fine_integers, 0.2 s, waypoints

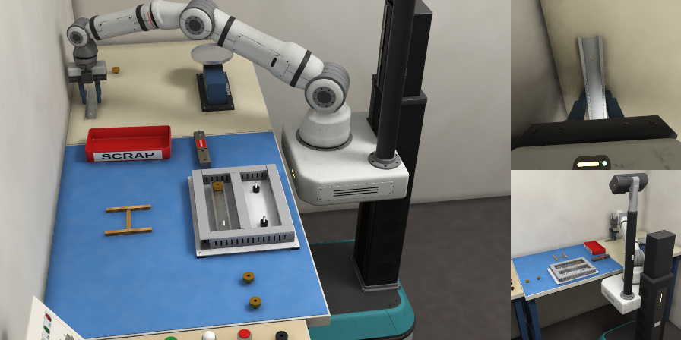R 735 -274 864, 0 0 -100, -100 0 0, 34. Base. Camera 529 1731 1959, -12 -81 -57, -99 15 0
73547,-27392,86409,22219,-22159,27,3385,0,0,0

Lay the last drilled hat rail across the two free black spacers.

73533,-27338,88920,22220,-22160,24,22,2,0,1
